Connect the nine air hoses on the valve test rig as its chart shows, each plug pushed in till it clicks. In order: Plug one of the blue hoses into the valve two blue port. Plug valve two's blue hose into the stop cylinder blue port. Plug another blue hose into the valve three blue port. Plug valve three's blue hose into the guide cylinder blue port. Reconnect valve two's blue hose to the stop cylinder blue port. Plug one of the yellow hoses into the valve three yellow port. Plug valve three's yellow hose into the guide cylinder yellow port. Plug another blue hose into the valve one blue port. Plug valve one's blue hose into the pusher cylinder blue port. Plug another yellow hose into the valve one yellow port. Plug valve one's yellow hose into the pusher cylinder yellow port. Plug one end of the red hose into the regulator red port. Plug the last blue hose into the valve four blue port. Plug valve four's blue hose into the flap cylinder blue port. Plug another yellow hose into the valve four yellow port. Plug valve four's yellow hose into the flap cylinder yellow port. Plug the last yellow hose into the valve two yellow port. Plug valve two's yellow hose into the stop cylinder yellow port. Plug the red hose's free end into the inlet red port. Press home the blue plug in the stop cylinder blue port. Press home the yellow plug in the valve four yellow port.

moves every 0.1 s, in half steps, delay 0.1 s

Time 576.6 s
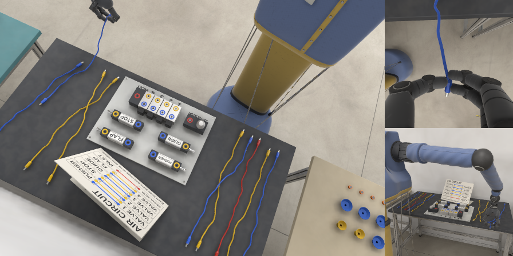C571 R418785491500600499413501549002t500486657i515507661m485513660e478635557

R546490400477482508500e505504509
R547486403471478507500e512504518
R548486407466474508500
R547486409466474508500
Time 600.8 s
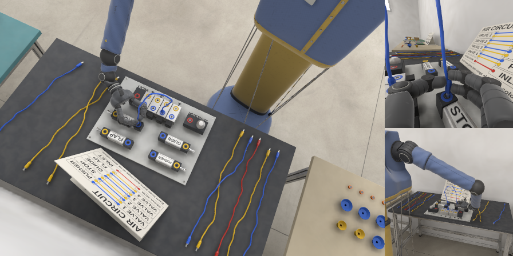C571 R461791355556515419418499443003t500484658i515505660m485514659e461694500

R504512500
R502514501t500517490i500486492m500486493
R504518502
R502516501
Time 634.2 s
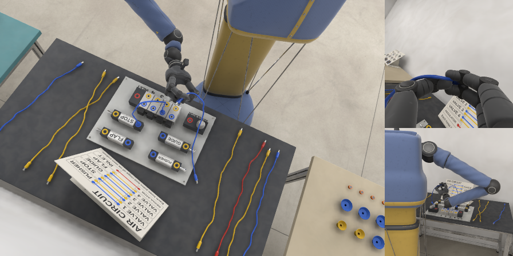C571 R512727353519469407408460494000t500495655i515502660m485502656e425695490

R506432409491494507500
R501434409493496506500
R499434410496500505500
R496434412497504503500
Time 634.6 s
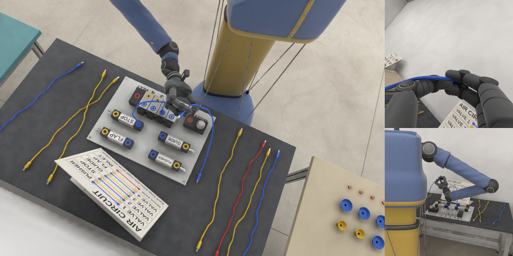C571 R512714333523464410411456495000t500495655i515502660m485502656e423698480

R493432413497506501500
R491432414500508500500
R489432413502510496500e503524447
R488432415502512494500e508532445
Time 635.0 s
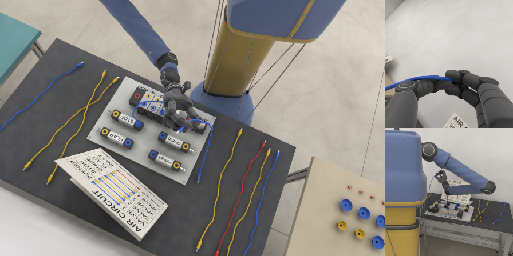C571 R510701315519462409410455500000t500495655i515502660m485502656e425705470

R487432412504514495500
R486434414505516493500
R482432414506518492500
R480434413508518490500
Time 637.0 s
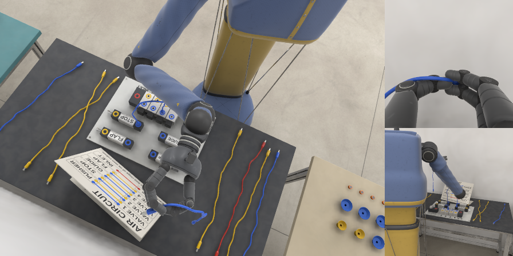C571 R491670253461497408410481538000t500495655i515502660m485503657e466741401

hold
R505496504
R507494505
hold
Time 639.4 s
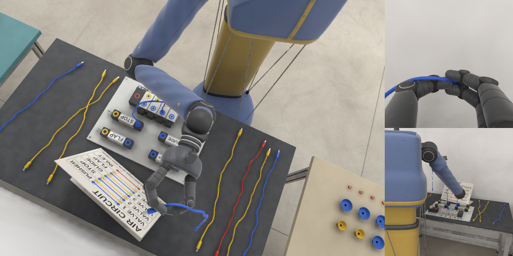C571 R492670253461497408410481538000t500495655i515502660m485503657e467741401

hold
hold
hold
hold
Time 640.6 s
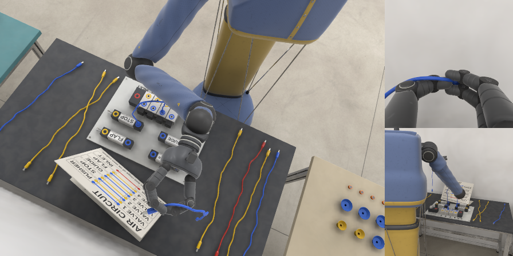C571 R492670253461497408410481538000t500495655i515502660m485503657e466741401

hold
hold
hold
hold
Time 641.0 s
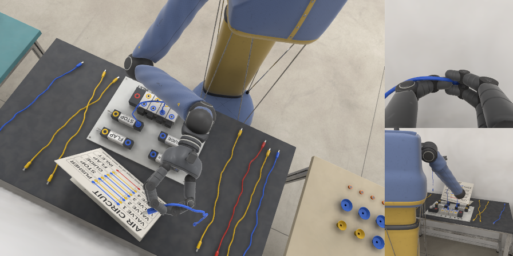C571 R492670253461497408410481538000t500495655i515502660m485503657e467741401

hold
hold
hold
hold
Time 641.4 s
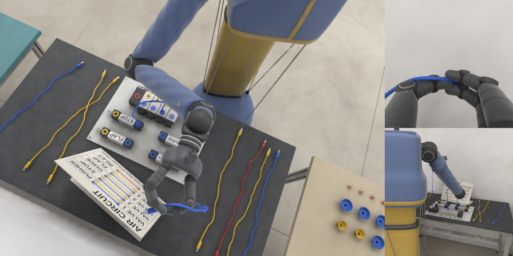C571 R492670253461497408410481538000t500495655i515502660m485503657e467741401

hold
hold
hold
hold
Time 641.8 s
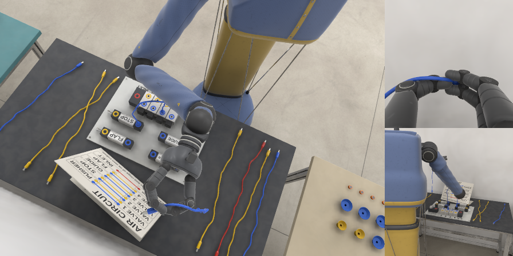C571 R492670253461497408410481538000t500495655i515502660m485503657e466741401

hold
hold
hold
hold
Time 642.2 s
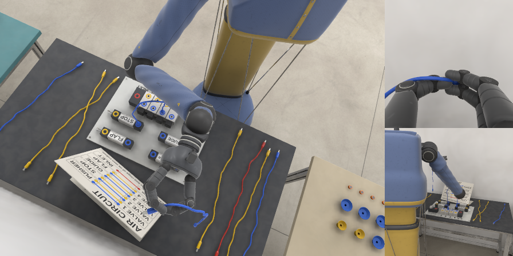C571 R492670253461497408410481538000t500495655i515502660m485503657e467741401

Rt500507496
hold
hold
hold
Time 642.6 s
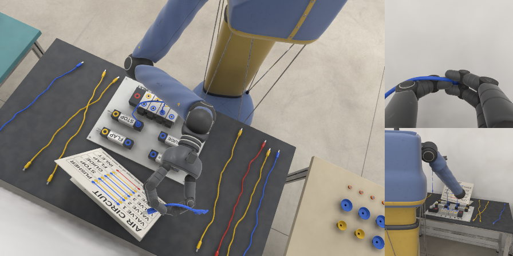C571 R492670253461497408410481538000t500495655i515502660m485503657e467741401

hold
hold
hold
hold
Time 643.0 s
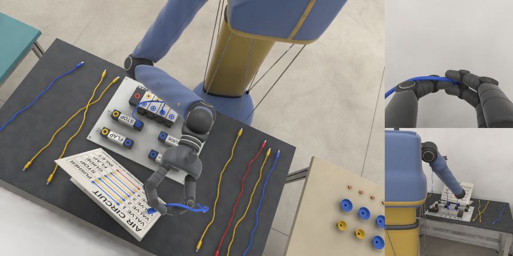C571 R492670253461497408410481538000t500495655i515502660m485503657e466741401

hold
hold
hold
hold
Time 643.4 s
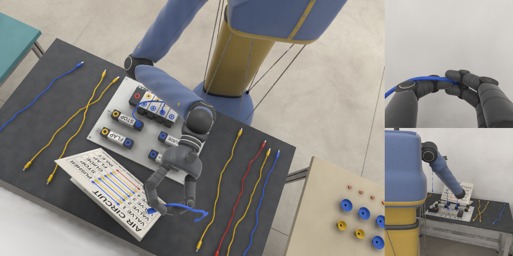C571 R492670253461497408410481538000t500495655i515502660m485503657e466741401

hold
hold
hold
hold
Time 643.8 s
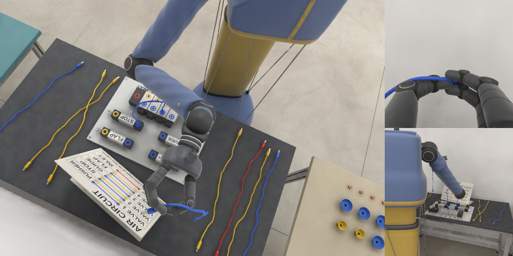C571 R492670253461497408410481538000t500495655i515502660m485503657e467741401

hold
hold
hold
hold
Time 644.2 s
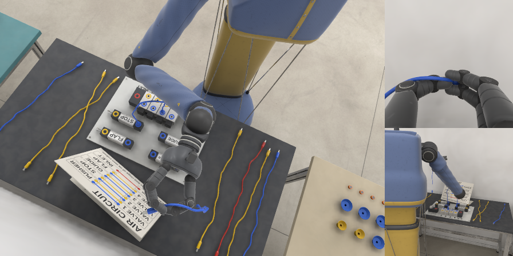C571 R492670253461497408410481538000t500495655i515502660m485503657e467741401

hold
hold
hold
hold
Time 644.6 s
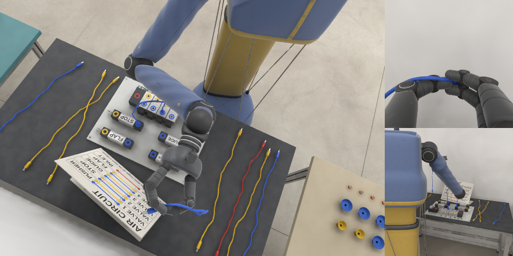C571 R492670253461497408410481538000t500495655i515502660m485503657e466741401

hold
hold
hold
hold
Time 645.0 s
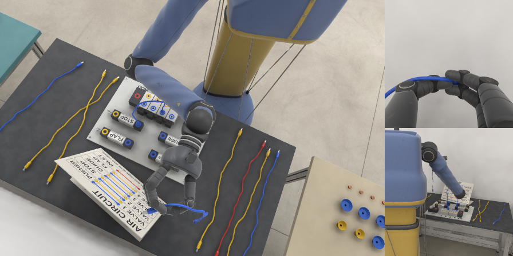C571 R492670253461497408410481538000t500495655i515502660m485503657e466741401

hold
hold
hold
hold
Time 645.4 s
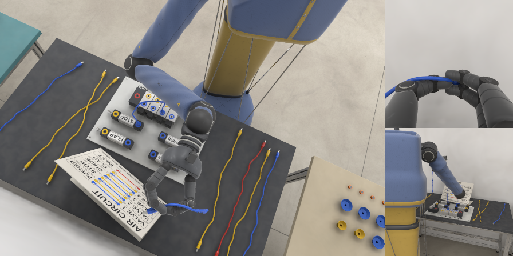C571 R492670253461497408410481538000t500495655i515502660m485503657e467741401

hold
hold
hold
hold
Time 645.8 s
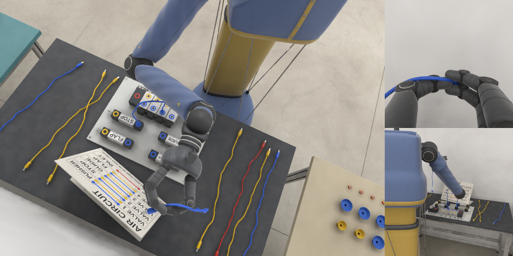C571 R492670253461497408410481538000t500495655i515502660m485503657e466741401

hold
hold
hold
hold
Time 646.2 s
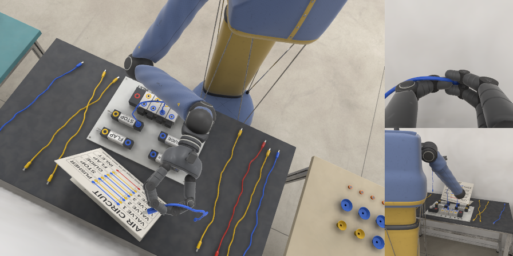C571 R492670253461497408410481538000t500495655i515502660m485503657e466741401

hold
hold
hold
hold
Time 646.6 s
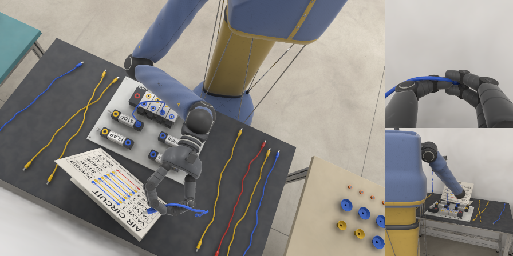C571 R492670253461497408410481538000t500495655i515502660m485503657e467741401

hold
hold
hold
hold
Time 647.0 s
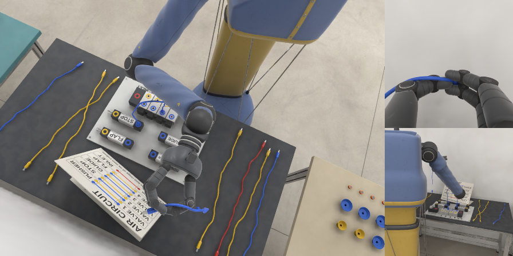C571 R492670253461497408410481538000t500495655i515502660m485503657e466741401

hold
hold
hold
hold
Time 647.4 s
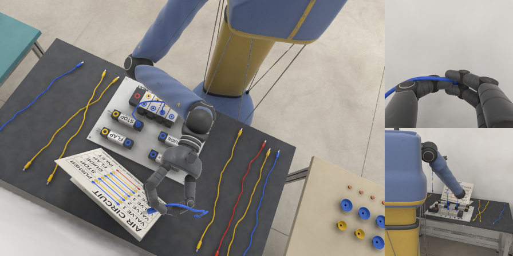C571 R492670253461497408410481538000t500495655i515502660m485503657e466741401

hold
hold
hold
hold
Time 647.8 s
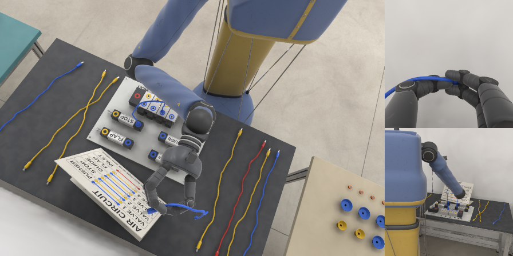C571 R492670253461497408410481538000t500495655i515502660m485503657e467741401

hold
hold
hold
hold
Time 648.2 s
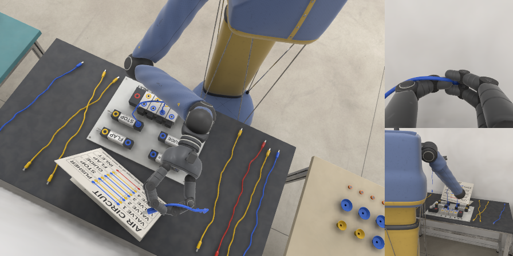C571 R492670253461497408410481538000t500495655i515502660m485503657e467741401

hold
hold
hold
hold
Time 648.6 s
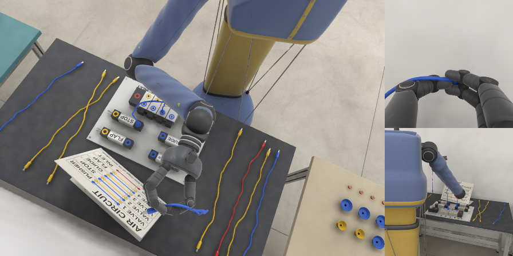C571 R492670253461497408410481538000t500495655i515502660m485503657e466741401

hold
hold
hold
hold
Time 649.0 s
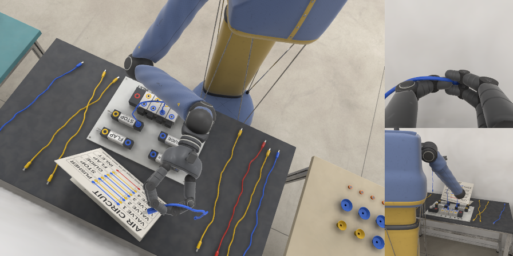C571 R492670253461497408410481538000t500495655i515502660m485503657e466741401

hold
hold
hold
hold
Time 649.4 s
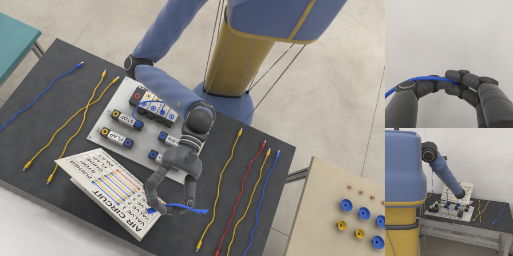C571 R492670253461497408410481538000t500495655i515502660m485503657e466741401

hold
hold
hold
hold
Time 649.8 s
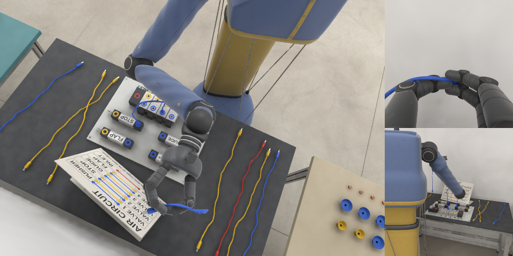C571 R492670253461497408410481538000t500495655i515501660m485503657e466741401

hold
hold
hold
R493518491
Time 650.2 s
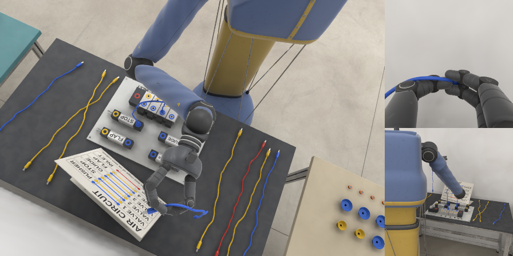C571 R492670253461497408410481538000t500495655i515501660m485503657e466741401

R480542476502502501500
R469566465506502502500i500490493m500495497e481496525
R469580461507502503500t500509494i500489492m500494496e481496525
R478592471513502501500t500511493i500488491m500492496e487500525
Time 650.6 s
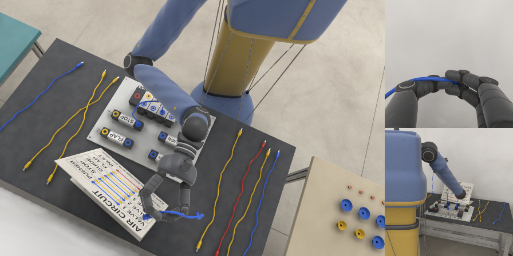C571 R486680247460499408410479539000t500495655i515501660m485503657e464742405

R492596488521500496500i500487491e494504524
R512588512529500493500t500511493m500492496e498506521
R529576530535500489500e503508514
R539564542538498488500e508510508
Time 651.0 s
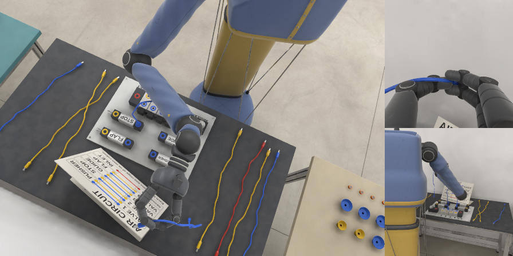C571 R485700246460515410410476536000t500495655i515501660m485503657e465743408

R545558547540498487500e516514504
R549554553539498484500
R554554557539500484500
R558558563538502481500
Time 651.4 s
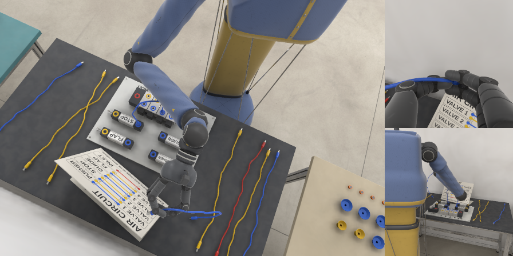C571 R494714256464542417407477528000t500495655i515501660m485502657e466744409

R559554566535502480500
R562558569531504478500
R562558569526506479500
R559558571522508479500
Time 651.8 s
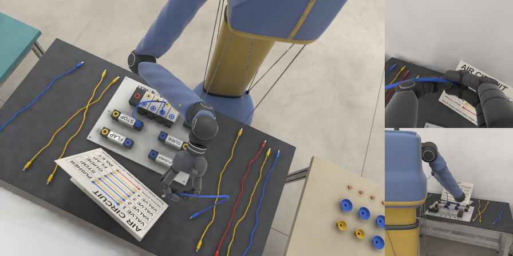C571 R506728270470564430405484526000t500495655i515501660m485502657e468747411

R559560571518510477500
R559560571514516478500
R559560571511518479500
R556560569509522478500
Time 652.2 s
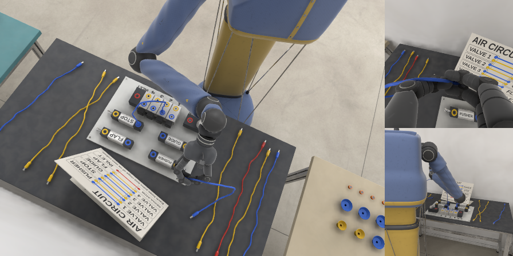C571 R517742284475576440406495533000t500495655i515501660m485503657e466746415

R557562570510524476500
R560560569509528473500
R559560566511530474500
R556558563512532477500
